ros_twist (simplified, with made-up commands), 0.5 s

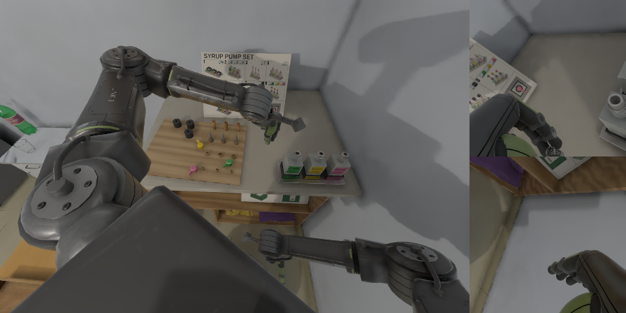R 241 -76 687, -36 -56 -75, 91 -4 -40, 96, tips 15 -12 123, 21 106 124, 4 106 125, -13 107 122, -28 104 102. L 474 198 981, -1 -2 -100, -100 -8 1, 5, tips 15 -36 125, 24 -55 126, 6 -55 125, -10 -41 59, -22 -41 54. Base. Head 37 53. Camera 82 47 1421, 47 36 -80, 61 -79 0

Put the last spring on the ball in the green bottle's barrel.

right_twist: {linear: {x: 0.000, y: -0.001, z: 0.000}, angular: {x: 0.00, y: 0.00, z: 0.00}}
right_gripper: {position: 0.096}
right_thumb: {thumb_x: 0.000, thumb_y: 0.000, thumb_z: 0.000}
right_index: {index_x: 0.000, index_y: 0.000, index_z: 0.000}
right_middle: {middle_x: 0.000, middle_y: 0.000, middle_z: 0.000}
right_ring: {ring_x: 0.000, ring_y: 0.000, ring_z: 0.000}
right_little: {little_x: 0.000, little_y: 0.000, little_z: 0.000}
left_twist: {linear: {x: 0.071, y: -0.179, z: 0.010}, angular: {x: 0.01, y: 0.01, z: 0.03}}
left_gripper: {position: 0.000}
left_thumb: {thumb_x: 0.000, thumb_y: 0.000, thumb_z: 0.000}
left_index: {index_x: 0.000, index_y: 0.000, index_z: 0.000}
left_middle: {middle_x: 0.000, middle_y: 0.000, middle_z: 0.000}
left_ring: {ring_x: 0.000, ring_y: 0.000, ring_z: 0.000}
left_little: {little_x: 0.000, little_y: 0.000, little_z: 0.000}
cmd_vel: {linear: {x: 0.000, y: 0.000}, angular: {z: 0.000}}
head: {pan: 0.00, tilt: 0.00}
